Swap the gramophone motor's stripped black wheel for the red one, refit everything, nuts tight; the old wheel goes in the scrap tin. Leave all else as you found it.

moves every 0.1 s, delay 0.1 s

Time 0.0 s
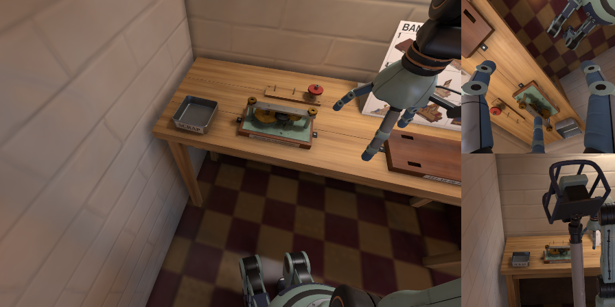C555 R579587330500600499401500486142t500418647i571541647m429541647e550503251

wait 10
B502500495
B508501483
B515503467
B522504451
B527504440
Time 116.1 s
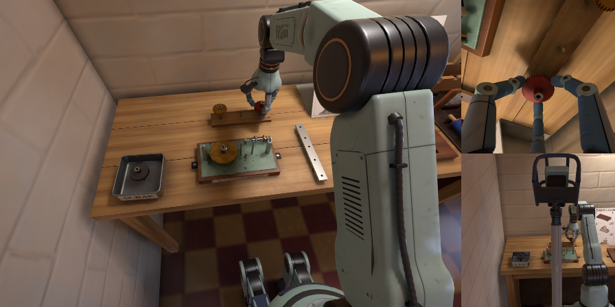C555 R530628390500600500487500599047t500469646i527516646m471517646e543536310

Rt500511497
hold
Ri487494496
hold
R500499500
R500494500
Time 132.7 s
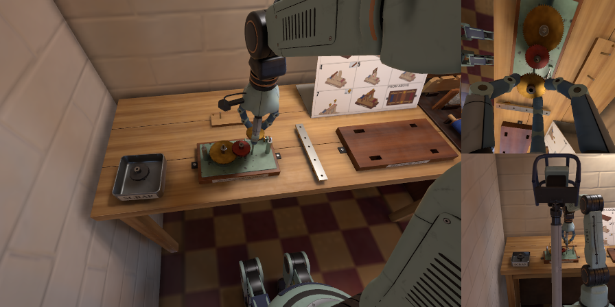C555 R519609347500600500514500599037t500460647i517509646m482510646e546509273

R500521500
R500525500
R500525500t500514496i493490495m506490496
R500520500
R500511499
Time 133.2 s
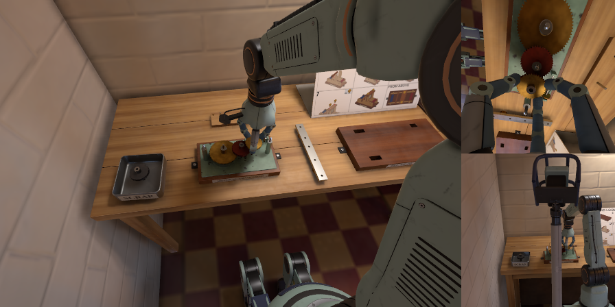C555 R519620347500600500514500599037t500460647i517509646m482509646e545511277

R500505499t500511497i495493496m505493497
R500503500t500504499i498497499m502498499
Rt500499500i501500500m499500500
Rt500497500i503501500m497501500
Rt500495500i504502500m495502500
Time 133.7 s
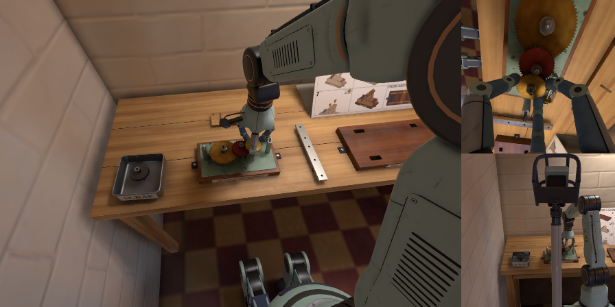C555 R519622347500600500514500599040t500459647i518510646m481510646e544512279

Rt500484500i523514500m477513500
Rt500488500m479513500
Rt500496500i516510500m485510500
Rt500506500
R500498500t500509500i496498500m504498500
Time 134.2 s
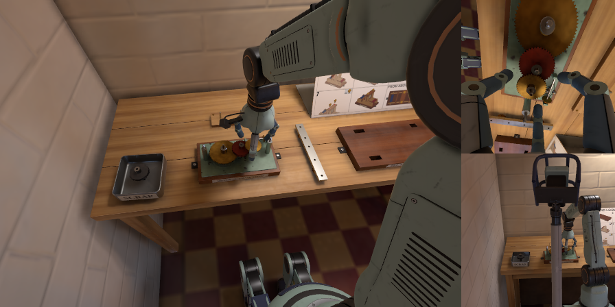C555 R519623347500600500514500599080t500447647i540522646m461523647e544512279

R500493500t500512500
R501485500500496500500t500512500
R503475500500484500500t500505500i496498500m504497500
R511470500500471500500t500502500i499499500m501499500
R527472501500460500500t500504499i494497499m506496499
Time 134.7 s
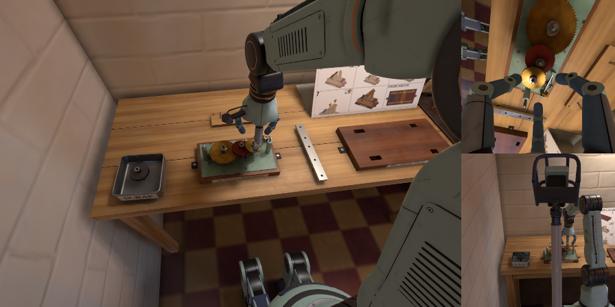C555 R522613347500600500491500600063t500461647i534520647m466520647e546509274

R542479502500453500500t500503500i498499500m502499500
R551490502500452499500t500504499i496498499m505498499
R555498503501450499500t500500501i500500501m500501500
R555502503500450499500
R554507503500451499500t500499500m499500500
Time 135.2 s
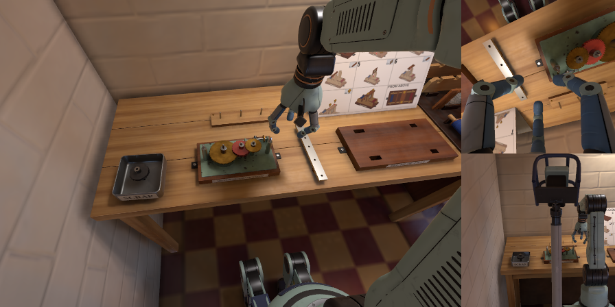C555 R545607348499600500421499561056t500464647i531518646m470518646e551507269

R550517503501451499500
R540529503501454498500
R521539501500466498500
R505541501500480499500
R500535500500490499500
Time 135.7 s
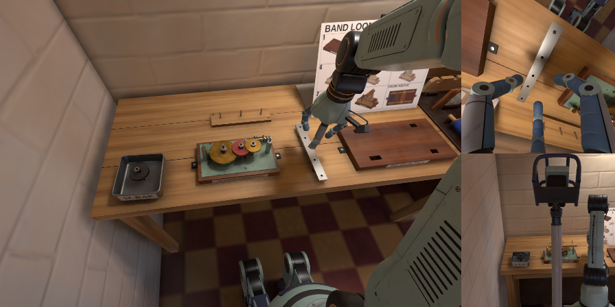C555 R565621349499600500401499489057t500464646i532518647m469518646e554510276

R500524500
R500514500
R499507500
hold
R500500500
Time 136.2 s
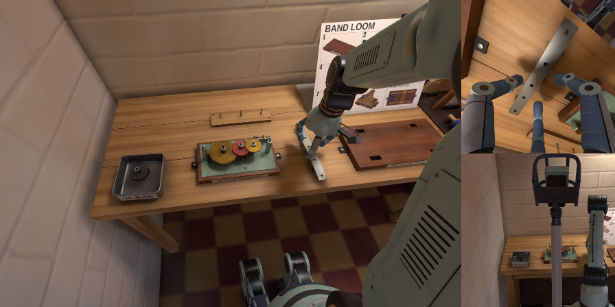C555 R565630349500600500401500484057t500464646i532518647m469518646e555513282

hold
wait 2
R501504500
R501510500
R501514500
R500516500
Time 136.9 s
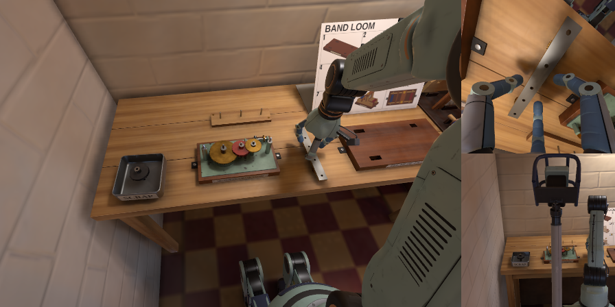C555 R565634349500600500401500484057t500464646i532518647m469518646e555514284

R500513500
R500507500
hold
hold
Rt500505500i494496499m504497500
Rt500511500i489493499m510494500
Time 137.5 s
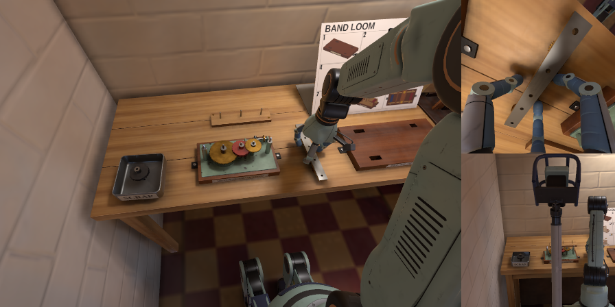C555 R565637349500600500401500484057t500464646i532518647m469518646e555515286

Rt500511500i489494499
Rt500511500i491495500m510495500
Rt500503499i496498499m504498499
Rt500505498i493495497m506496497
Rt500509496i489492494m509493495
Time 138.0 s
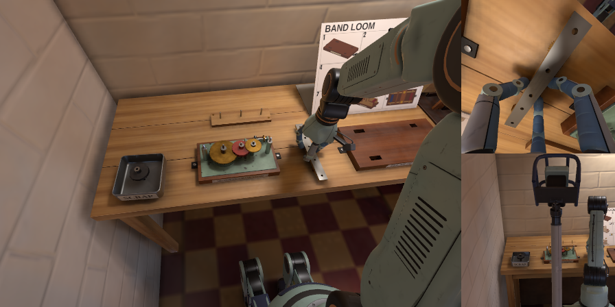C555 R565637349500600500401500484034t500474647i521513647m479513647e555515286

Ri491493495
Rt500512496i493493497m507493497
Ri496493498m504493498
Rt500512495i497492498
Rt500511496i493493496m507494496
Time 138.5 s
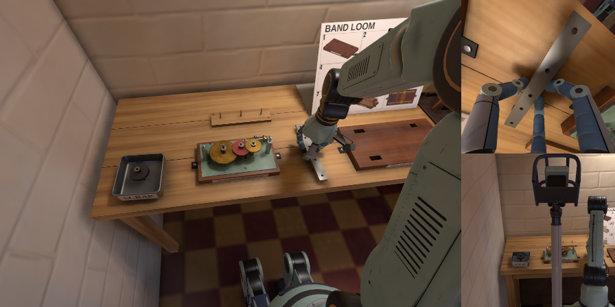C555 R565637349500600500401500484027t500474646i515512644m484512644e555515286

hold
hold
R500497500i495493497m504494498
R500494500
R500489500
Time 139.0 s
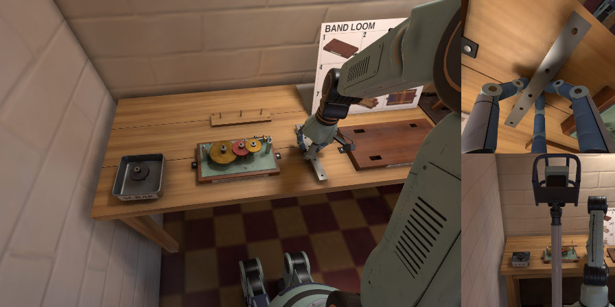C555 R565637349500600500401500484025t500474647i513512644m487512644e555515286

R500483500
R500476500m502493498
R500473500
R500468500i497492498
R499464500500501500500
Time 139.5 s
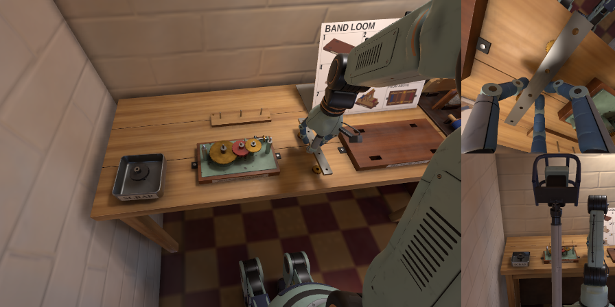C555 R565626349500600500401500484025t500474647i513511644m486511644e554511279

R494462499500507500500
R488464498500515500500
R478473498500523500500
R469483498500527501500
R464491497500529501500
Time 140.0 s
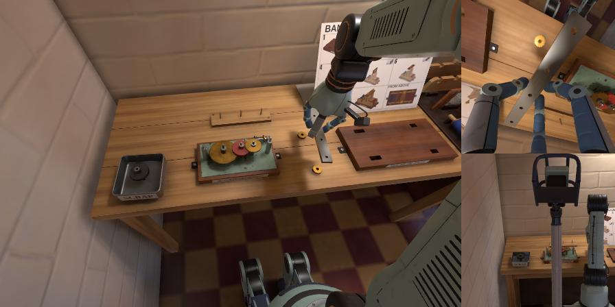C555 R558609348500600500401500511025t500474647i513511644m486511644e552507270

R462496496499530501500i498491497m502492498
R461498496499530501500
R462499497500530500500
R461499496500531500500
R461499496500530501500
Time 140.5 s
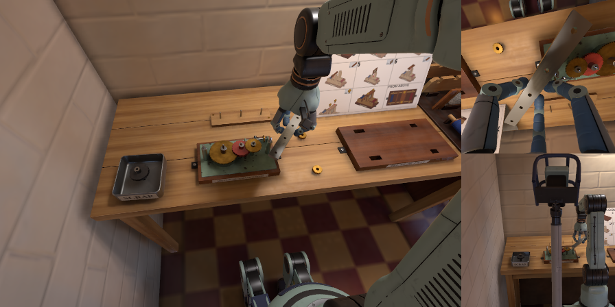C555 R539607347501600500418501558025t500473647i513510644m486510644e550507269

R462499497500530501500
R463499497500530501500
R464500496500530501500
R466500496499529501500
R471502497500522501500
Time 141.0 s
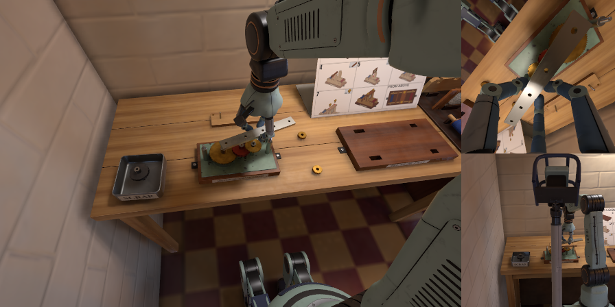C555 R516607345501600500467500595025t500473647i513510644m486510644e545508272

R477506498500514501500i499492497m501493498
R484508499500507501500
R491509500
R496507499
R499504499i495495497m504495497
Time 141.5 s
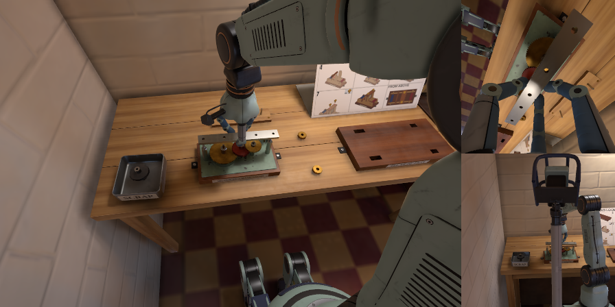C555 R507611344500600500486500599025t500473647i514510644m486510644e543510275

R500501500
hold
hold
hold
hold
R500500500500501500500
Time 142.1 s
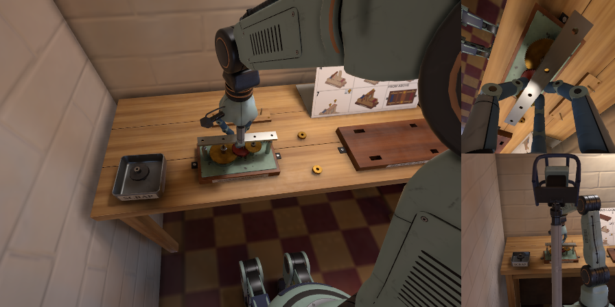C555 R507612344500600500485500599024t500474647i513511643m487511644e543510275

R500502501i497493497
R500503501
R500504500
R500505500
R500505500
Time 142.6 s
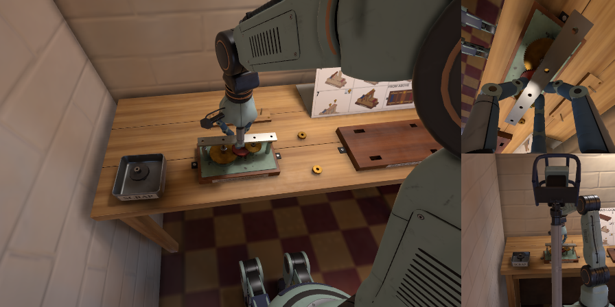C555 R507614344500600500486500599024t500474647i513511643m487511644e542510276

R500504500
R500504500
R500505500
R500505500
R500505500
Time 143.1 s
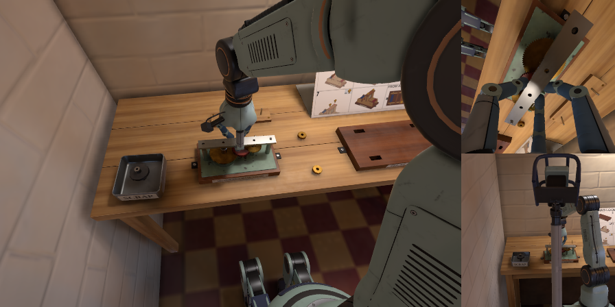C555 R507617344500600500486500599024t500474647i513511643m487511644e541511277

R500504499
R500504499
R500502500i496494498
hold
R500499500
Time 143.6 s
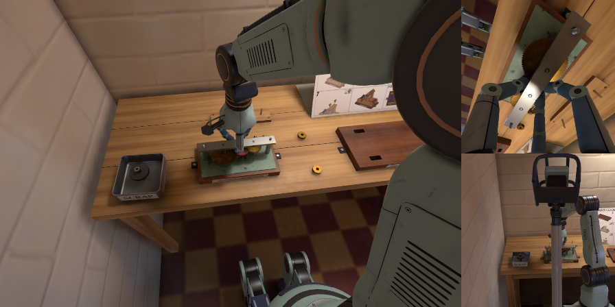C555 R506619344500600500486500599024t500474647i512511643m487511643e541512278

hold
hold
hold
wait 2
R500501499t500506498i498496499m502497499
R500502499t500501500i500499500m500499500
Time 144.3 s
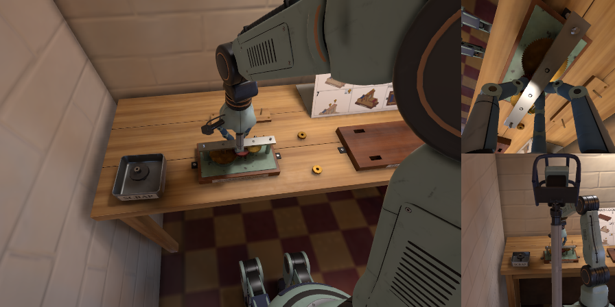C555 R507619344500600500486500599024t500474647i512511644m487511643e541512278

Rt500498500i502501500m498501500
Rt500496500i504502500m496501500
R500501500t500491500i512505501m489505501
Rt500490500i517506502m484506502
Rt500495500i513504502m487504502
